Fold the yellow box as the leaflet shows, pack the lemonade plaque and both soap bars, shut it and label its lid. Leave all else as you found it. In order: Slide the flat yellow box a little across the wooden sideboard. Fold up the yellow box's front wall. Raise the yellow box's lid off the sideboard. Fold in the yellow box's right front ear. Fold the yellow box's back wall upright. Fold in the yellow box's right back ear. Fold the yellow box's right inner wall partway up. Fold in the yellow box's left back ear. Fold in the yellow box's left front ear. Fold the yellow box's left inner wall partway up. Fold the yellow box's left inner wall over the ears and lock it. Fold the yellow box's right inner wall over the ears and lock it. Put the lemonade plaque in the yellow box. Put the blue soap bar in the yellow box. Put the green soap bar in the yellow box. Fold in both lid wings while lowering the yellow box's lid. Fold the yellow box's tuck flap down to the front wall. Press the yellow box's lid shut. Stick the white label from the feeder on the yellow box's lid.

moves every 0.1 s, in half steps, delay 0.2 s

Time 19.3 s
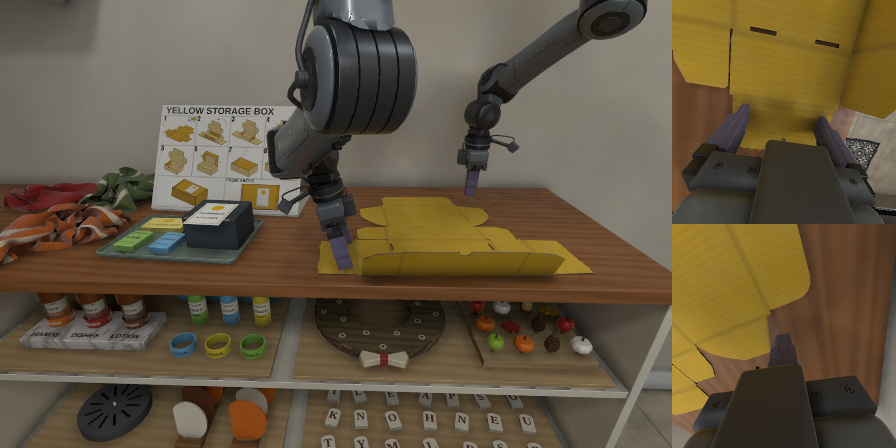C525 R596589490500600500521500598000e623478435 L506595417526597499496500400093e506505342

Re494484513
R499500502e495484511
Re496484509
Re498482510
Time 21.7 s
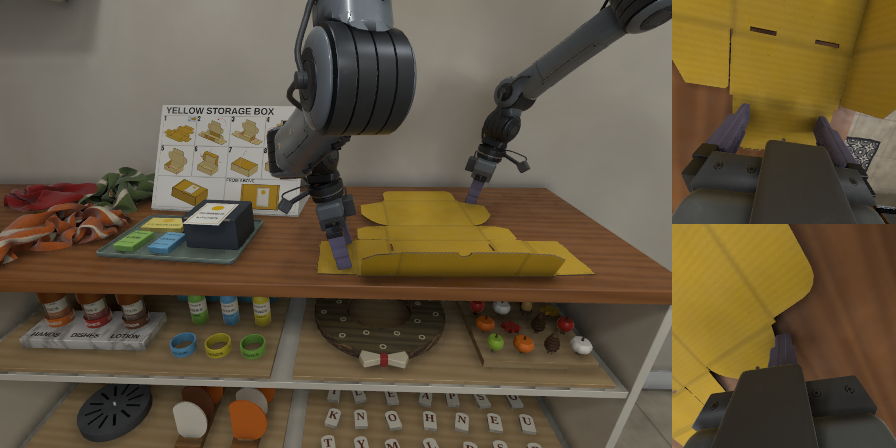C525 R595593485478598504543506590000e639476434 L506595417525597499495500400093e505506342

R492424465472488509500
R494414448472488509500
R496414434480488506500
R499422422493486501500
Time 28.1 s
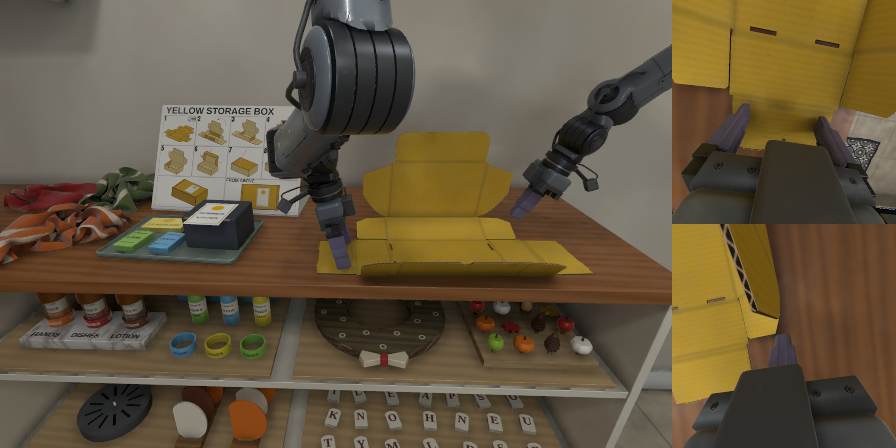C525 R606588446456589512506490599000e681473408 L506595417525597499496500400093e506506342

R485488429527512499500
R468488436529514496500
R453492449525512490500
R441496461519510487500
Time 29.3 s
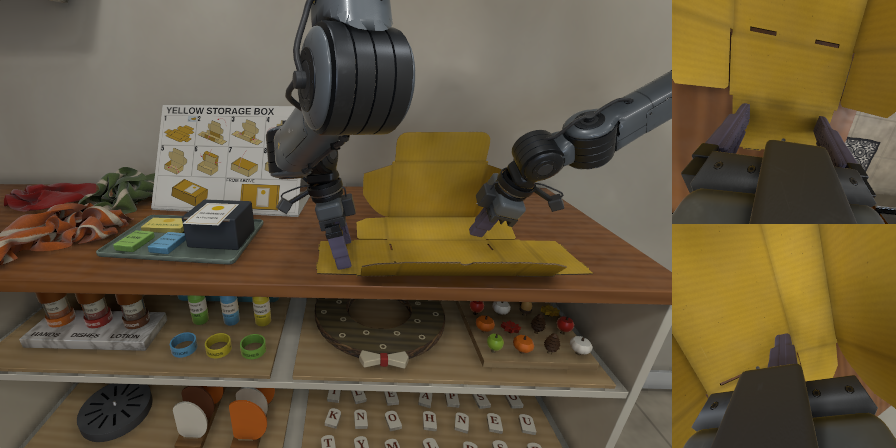C525 R578588428479589542511460591000e666492398 L506595417525597499496500400093e506506342

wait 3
R503502499
hold
hold
R502500501
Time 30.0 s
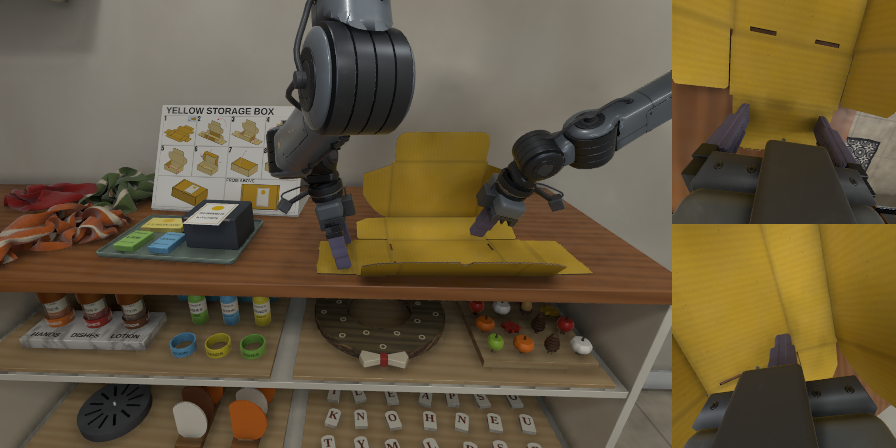C525 R578589428479588542511460591000e666492398 L506595417525597499496500400093e505506342

hold
R518498491498500504500
R546492473495498506500
R575490463492498507500
R592492464495498506500
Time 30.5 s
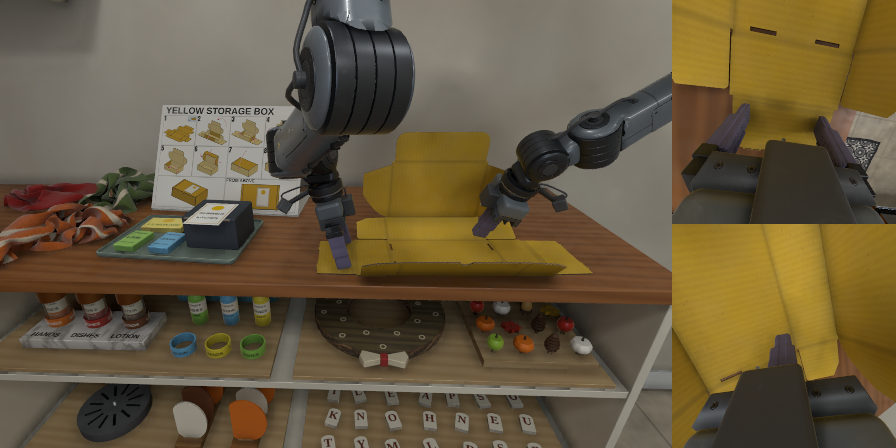C525 R582588425477589540512462592000e671490396 L506595417525597499496500400093e506506342

R599496463496498503500e568446473
R599498459496498500500
R582500444495498497500
R553502417495500497500
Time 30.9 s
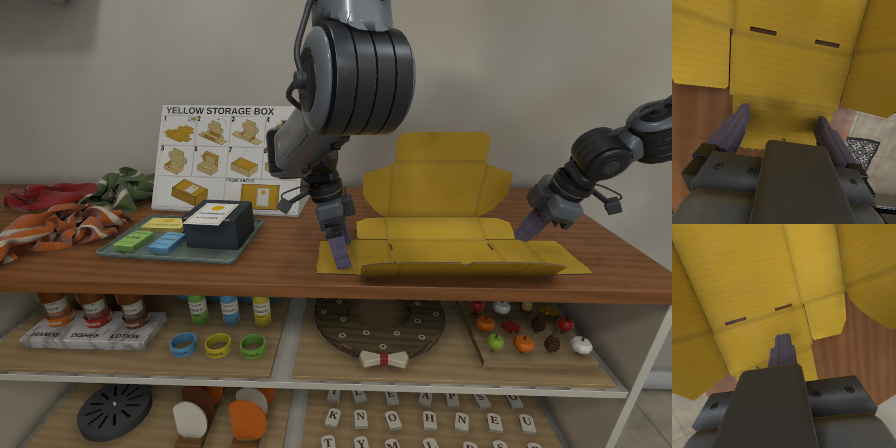C525 R603586417474589536511466593000e686479390 L506595417525597499496500400093e506506342

R528504400495500496500
R518506393496498494500
R498508402498498495500e487524472
R471512417499500493500
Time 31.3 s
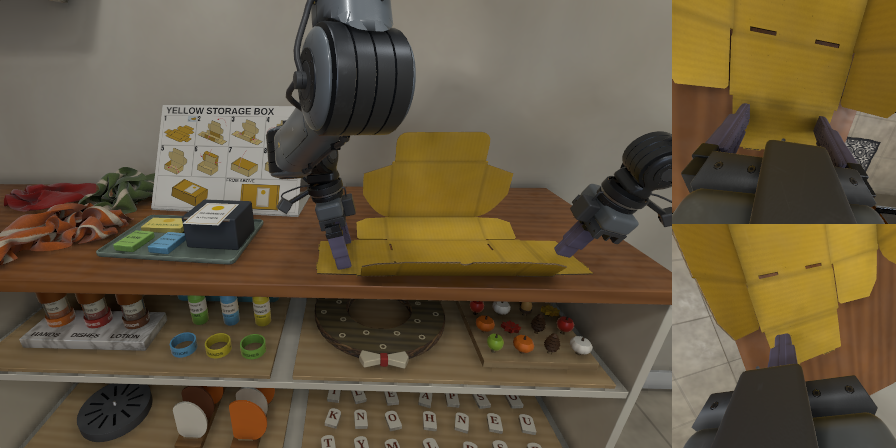C525 R611587396476592532509469595000e690477380 L506595417525597499496500400093e505506342

R454516462499500493500
R457518517499500493500
R468508562495500496500
R482492576489498499500
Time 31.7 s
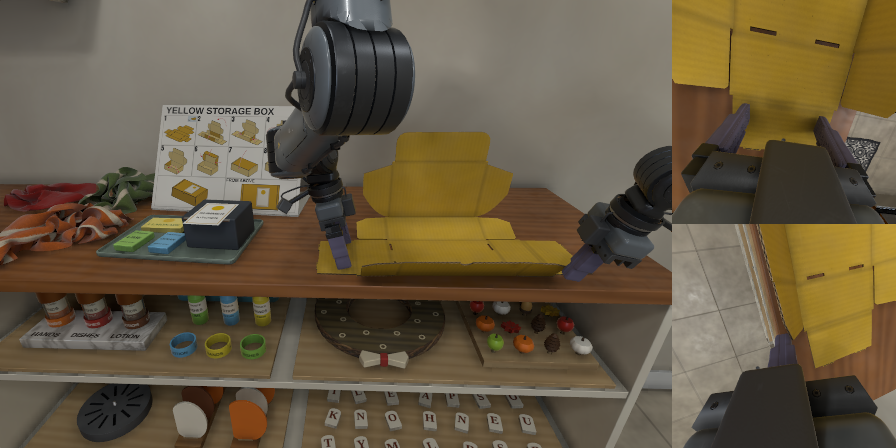C525 R603590388480593532508469595000e683485379 L506595417525597499496500400093e505506342

R476484577482496500500
R458488564475494501500
R446490549471494500500e464516556
R436494532469494494500
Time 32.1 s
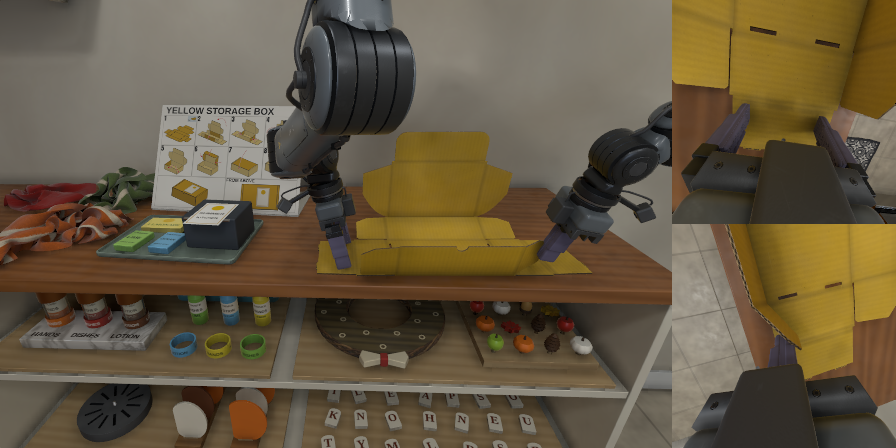C525 R597587403479596520505481598000e683483387 L506595417525597499496500400093e505506342

R432498521473496492500
R431504500478498490500
R444508487485498489500
R468506489
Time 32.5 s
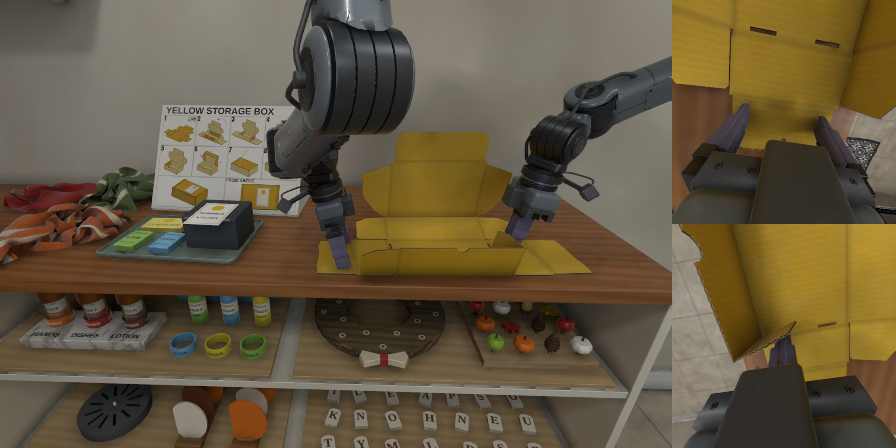C525 R583587407484599500502500600000e668492397 L506595417525597499496500400093e505506342

R501502503
R540496523502500501500
R569490537505500503500
R591484537504500500500
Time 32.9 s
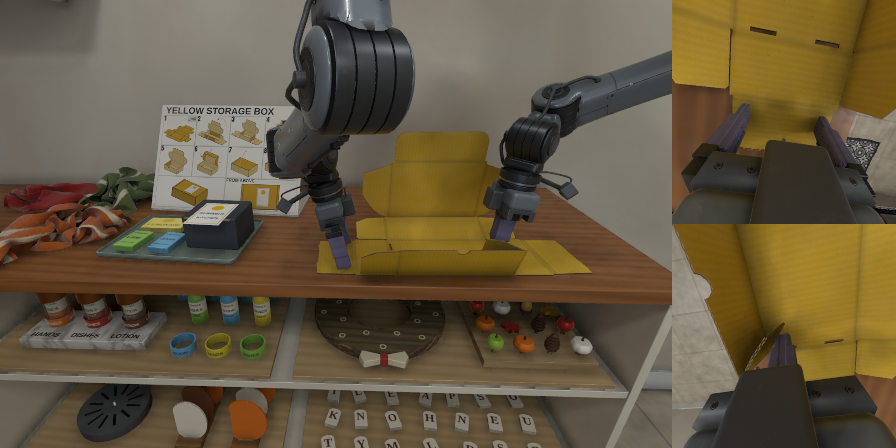C525 R582587408486599498501502600000e665493399 L506595417525597499496500400093e506506342

R596482530502500496500e563450497
R592488526502500492500e548458501
R575498520501502489500
R540502508
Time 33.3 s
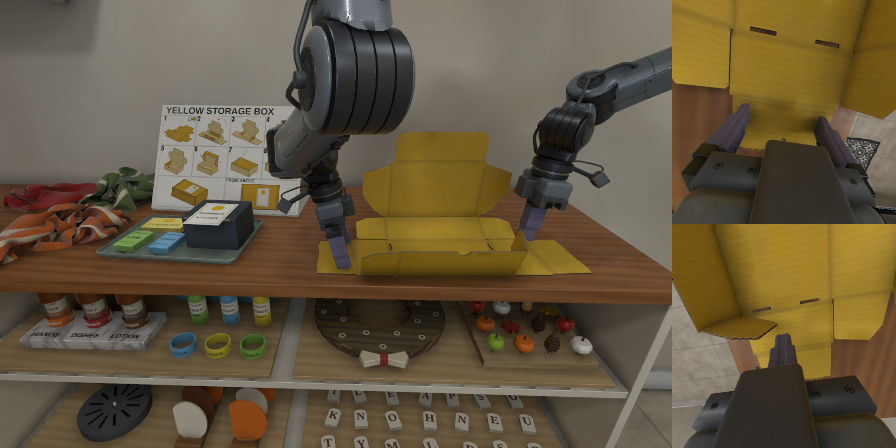C525 R602584415489599501501499600000e678483398 L506595417525597499496500400093e506506342

R514500502499500497500
R503500499
hold
hold
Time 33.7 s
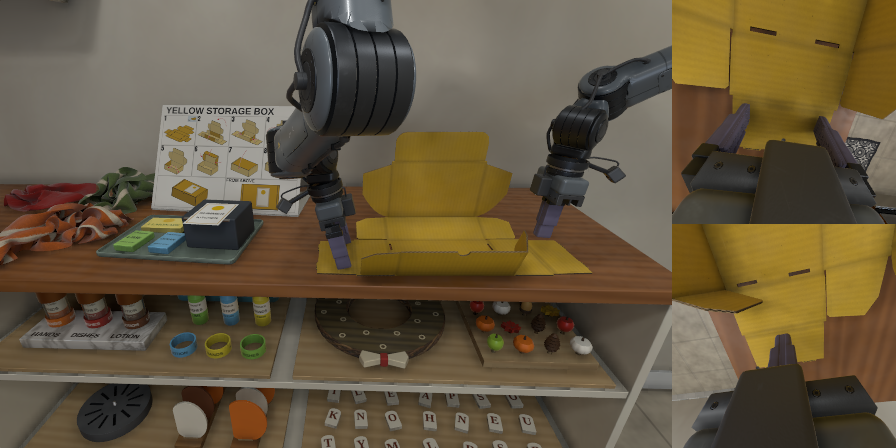C525 R607584416492600500502500600000e680481398 L506595417525597499496500400093e506506342

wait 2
L505504498
R505500504 L507484499498498499500
R514494527497500505500 L520472501496482503500
R527490555494500508500 L531470504495464506500
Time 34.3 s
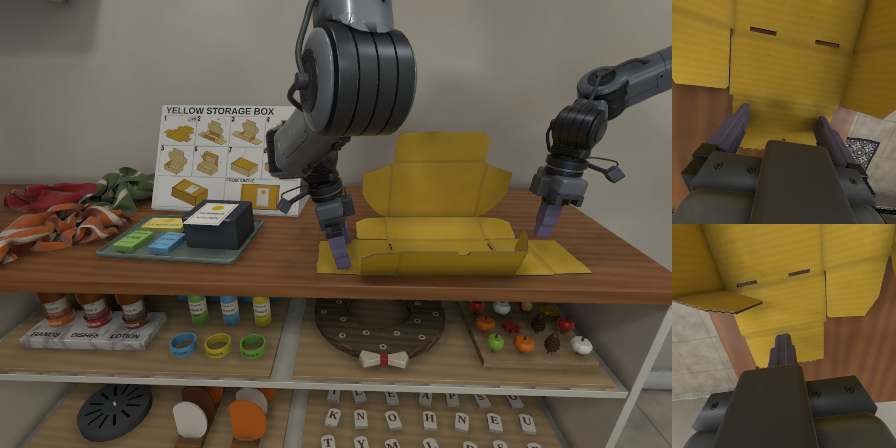C525 R607584416492600500502500600000e680482398 L506594417526597499496500400094e508506342

R537490575491498509500 L547482500492454507500
R536492583488498512500 L551490500491448509500
R523496591485498513500 L552496498490446511500
R511502594481496511500 L555500497490446511500
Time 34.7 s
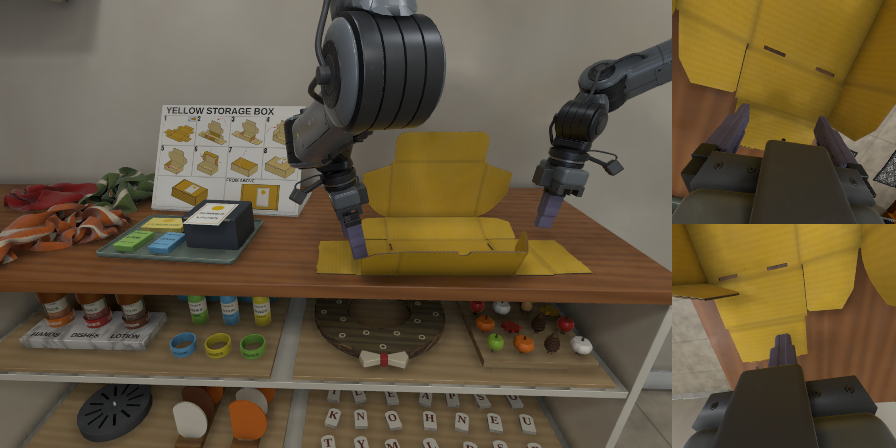C525 R613582429486599495501505600000e681477402 L514589417521598500524495403094e509502335

R499508595479496512500 L553502496492444512500
R492510591477496511500 L551502495493444510500
R476512573475500510500 L545504493495448506500
R458516555475504510500e386496581 L541506493497452505500
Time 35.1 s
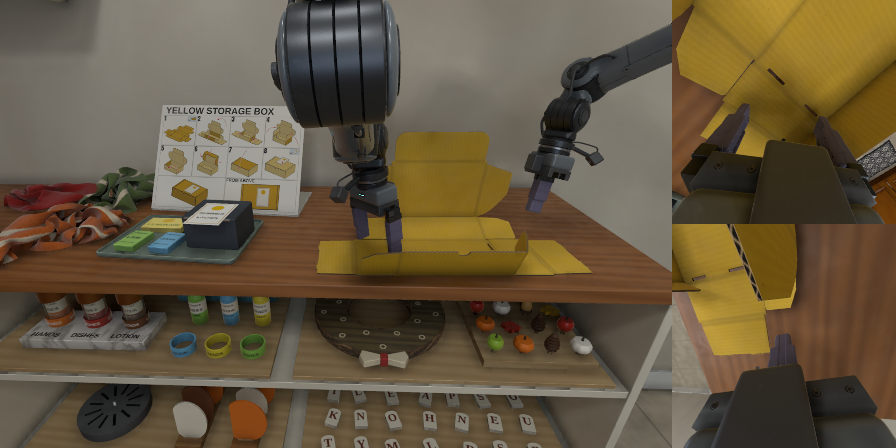C525 R615583449476595480497520598000e669478417 L526588416512599501562493422094e498502334

R444518533478506509500e378494570 L536506490499456506500
R436518518481510507500e377502550 L533506491500458504500
R430522502480512506500e362504534 L532506493501458503500
R428520497482510505500e354508519 L534508489500458504500e513510515
